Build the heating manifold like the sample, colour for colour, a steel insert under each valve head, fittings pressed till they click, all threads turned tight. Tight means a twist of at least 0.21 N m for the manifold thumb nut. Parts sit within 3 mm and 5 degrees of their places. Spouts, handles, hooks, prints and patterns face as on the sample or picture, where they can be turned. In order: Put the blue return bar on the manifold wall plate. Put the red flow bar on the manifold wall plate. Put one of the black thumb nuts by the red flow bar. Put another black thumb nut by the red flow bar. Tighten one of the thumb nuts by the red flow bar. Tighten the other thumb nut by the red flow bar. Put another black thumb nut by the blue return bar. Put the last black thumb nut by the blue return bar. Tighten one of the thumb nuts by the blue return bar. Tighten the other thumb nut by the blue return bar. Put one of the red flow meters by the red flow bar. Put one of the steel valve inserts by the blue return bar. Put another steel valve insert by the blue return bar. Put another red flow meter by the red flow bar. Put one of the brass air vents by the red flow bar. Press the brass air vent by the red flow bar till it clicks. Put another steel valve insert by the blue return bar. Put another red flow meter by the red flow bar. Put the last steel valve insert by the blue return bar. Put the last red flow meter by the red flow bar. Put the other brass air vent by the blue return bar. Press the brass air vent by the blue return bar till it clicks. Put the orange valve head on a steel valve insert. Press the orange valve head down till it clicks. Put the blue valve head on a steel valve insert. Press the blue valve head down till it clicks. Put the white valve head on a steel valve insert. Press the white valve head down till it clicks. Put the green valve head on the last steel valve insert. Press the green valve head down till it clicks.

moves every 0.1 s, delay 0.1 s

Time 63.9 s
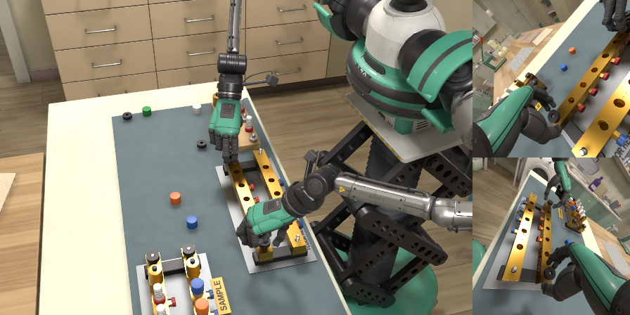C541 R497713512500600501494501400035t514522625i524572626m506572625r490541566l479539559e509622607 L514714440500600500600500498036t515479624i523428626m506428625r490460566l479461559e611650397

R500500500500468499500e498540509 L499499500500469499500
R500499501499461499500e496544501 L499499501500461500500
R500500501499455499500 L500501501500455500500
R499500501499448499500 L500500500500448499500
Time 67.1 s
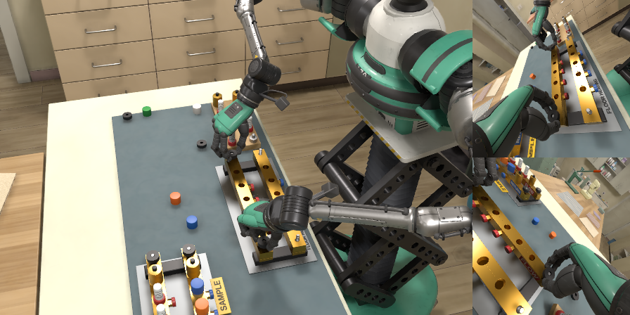C541 R497713512500600499407500463019t516529624i525562626m506564625r490542557l478542551e505644604 L514715439500600499539499408019t516470624i524436625m506436625r490457556l478458551e600649397

R500500500501562501500 L499500501500563500500
R500500500501563500500e488517440 L499499502500565500500
R500500500501564500500t501509498i499495498m500495498e491504441 L499499502500565500500t499492498i499504499m500504499
R500500500501563500500t500502500i500499500m500499500e495501450 L499500502500565500500t500499500i500501500m500501500
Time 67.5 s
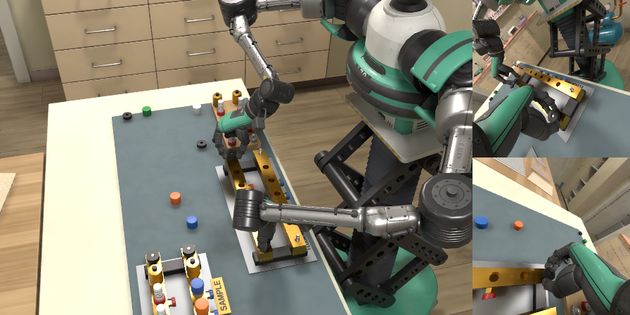C541 R497713511500600499411500546019t515529624i524562626m506564625r490542557l478542551e500649581 L514715439499600500454500411019t516471624i524436625m506436625r490457556l478458551e579652403

R501500500501545500500t500499500i500501500m500501500e498497466 L499499502500546499500t500501500i500499500m500499500
R501500500501501499500t501499500i500502500m500501500 L500499502500501499500t499502500i500499500m500498500
R501500501500460499500t501498500i500502500m500501500e498478521 L500499501499459499500t499502500i500498500m500497500
R501500501500440499500t501497500i500503500m500502500 L502500500499439499500t499502500i500498500m500497500e544498478
